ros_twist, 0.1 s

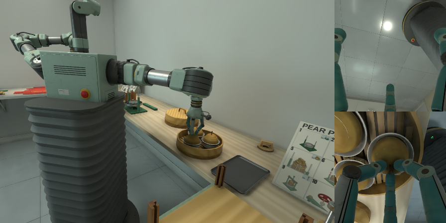R 133 -554 115, 0 0 -100, -27 96 0, 16, tips 0 -16 147, 14 8 147, -14 8 147. L 377 298 350, 0 0 -100, 0 -100 0, 142, tips 0 82 147, 71 -41 147, -71 -41 147. Base. Camera -705 -513 490, 94 13 -30, 15 -99 5

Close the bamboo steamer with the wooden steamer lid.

right_twist: {linear: {x: 0.000, y: -0.001, z: 0.054}, angular: {x: 0.00, y: 0.00, z: 0.00}}
right_gripper: {position: 0.016}
right_thumb: {thumb_x: 0.000, thumb_y: 0.000, thumb_z: 0.000}
right_index: {index_x: 0.000, index_y: 0.000, index_z: 0.000}
right_middle: {middle_x: 0.000, middle_y: 0.000, middle_z: 0.000}
left_twist: {linear: {x: 0.000, y: 0.000, z: 0.000}, angular: {x: 0.00, y: 0.00, z: 0.00}}
left_gripper: {position: 0.142}
left_thumb: {thumb_x: 0.000, thumb_y: 0.000, thumb_z: 0.000}
left_index: {index_x: 0.000, index_y: 0.000, index_z: 0.000}
left_middle: {middle_x: 0.000, middle_y: 0.000, middle_z: 0.000}
cmd_vel: {linear: {x: 0.000, y: 0.000}, angular: {z: 0.00}}
